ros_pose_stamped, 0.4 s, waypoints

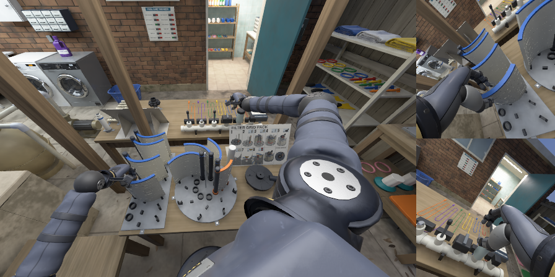R 614 -682 1093, 45 -21 -87, 70 -52 49, 34, tips 15 22 124, 23 72 126, 6 72 125, -10 40 66, -21 39 59. L 575 25 995, 0 0 -100, -81 59 0, 29, tips 15 -25 124, 24 -69 126, 6 -69 125, -10 -40 66, -21 -39 60. Base. Head -40 46. Camera 112 -52 1593, 53 -45 -72, -64 -77 0
right_pose: {position: {x: 0.6140, y: -0.6823, z: 1.0929}, orientation: {x: 0.858, y: 0.445, z: 0.158, w: 0.203}}
right_gripper: {position: 0.0341}
right_thumb: {thumb_x: 0.0150, thumb_y: 0.0225, thumb_z: 0.1245}
right_index: {index_x: 0.0235, index_y: 0.0716, index_z: 0.1259}
right_middle: {middle_x: 0.0064, middle_y: 0.0715, middle_z: 0.1253}
right_ring: {ring_x: -0.0102, ring_y: 0.0403, ring_z: 0.0658}
right_little: {little_x: -0.0213, little_y: 0.0394, little_z: 0.0591}
left_pose: {position: {x: 0.5748, y: 0.0254, z: 0.9946}, orientation: {x: -0.452, y: 0.892, z: 0.001, w: 0.001}}
left_gripper: {position: 0.0286}
left_thumb: {thumb_x: 0.0154, thumb_y: -0.0250, thumb_z: 0.1241}
left_index: {index_x: 0.0236, index_y: -0.0686, index_z: 0.1255}
left_middle: {middle_x: 0.0060, middle_y: -0.0686, middle_z: 0.1252}
left_ring: {ring_x: -0.0097, ring_y: -0.0400, ring_z: 0.0663}
left_little: {little_x: -0.0209, little_y: -0.0393, little_z: 0.0597}
base: {forward: 0.0000, left: 0.0000, turn_left: 0.000}
head: {pan: -0.699, tilt: 0.803}

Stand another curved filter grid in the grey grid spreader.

right_pose: {position: {x: 0.6142, y: -0.6820, z: 1.0929}, orientation: {x: 0.858, y: 0.445, z: 0.158, w: 0.203}}
right_thumb: {thumb_x: 0.0149, thumb_y: 0.0226, thumb_z: 0.1245}
right_index: {index_x: 0.0238, index_y: 0.0717, index_z: 0.1260}
right_middle: {middle_x: 0.0063, middle_y: 0.0710, middle_z: 0.1254}
right_ring: {ring_x: -0.0102, ring_y: 0.0403, ring_z: 0.0654}
right_little: {little_x: -0.0216, little_y: 0.0395, little_z: 0.0583}
left_pose: {position: {x: 0.5748, y: 0.0252, z: 0.9671}, orientation: {x: -0.452, y: 0.892, z: -0.002, w: -0.003}}
left_gripper: {position: 0.0158}
left_thumb: {thumb_x: 0.0154, thumb_y: -0.0297, thumb_z: 0.1240}
left_index: {index_x: 0.0236, index_y: -0.0606, index_z: 0.1255}
left_middle: {middle_x: 0.0060, middle_y: -0.0606, middle_z: 0.1252}
left_ring: {ring_x: -0.0098, ring_y: -0.0404, ring_z: 0.0662}
left_little: {little_x: -0.0207, little_y: -0.0393, little_z: 0.0598}
